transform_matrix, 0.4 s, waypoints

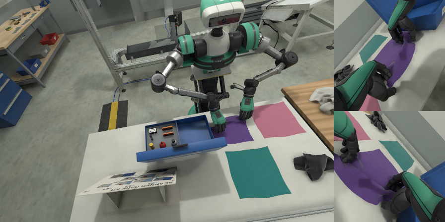R 461 -80 876, 0 -1 -100, 95 30 0, 43, tips 15 17 125, 21 75 126, 4 75 126, -14 79 123, -29 80 111. L 405 88 876, 0 -1 -100, -91 40 -1, 31, tips 15 -25 125, 21 -72 126, 5 -69 126, -13 -70 122, -28 -74 110. Base. Camera 974 -364 1781, -62 -4 -78, 12 98 -14
right matrix: -0.297 0.955 0.003 0.461 0.955 0.297 -0.015 -0.080 -0.015 -0.001 -1.000 0.876; gripper: 0.043; thumb: 0.015 0.017 0.125; index: 0.021 0.075 0.126; middle: 0.004 0.075 0.126; ring: -0.014 0.079 0.123; little: -0.029 0.080 0.111
left matrix: -0.404 -0.915 0.004 0.405 -0.915 0.404 -0.006 0.088 0.004 -0.007 -1.000 0.876; gripper: 0.031; thumb: 0.015 -0.025 0.125; index: 0.021 -0.072 0.126; middle: 0.005 -0.069 0.126; ring: -0.013 -0.070 0.122; little: -0.028 -0.074 0.110
base: 0.000 0.000 0.000

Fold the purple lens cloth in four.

right matrix: -0.298 0.955 0.010 0.451 0.955 0.298 -0.009 -0.080 -0.012 0.007 -1.000 0.875; gripper: 0.061; thumb: 0.015 0.008 0.124; index: 0.021 0.086 0.125; middle: 0.004 0.085 0.125; ring: -0.013 0.084 0.122; little: -0.028 0.086 0.109
left matrix: -0.404 -0.915 0.015 0.401 -0.915 0.404 -0.007 0.088 0.000 -0.017 -1.000 0.876; gripper: 0.046; thumb: 0.015 -0.016 0.124; index: 0.021 -0.077 0.125; middle: 0.004 -0.077 0.125; ring: -0.013 -0.078 0.121; little: -0.027 -0.079 0.109
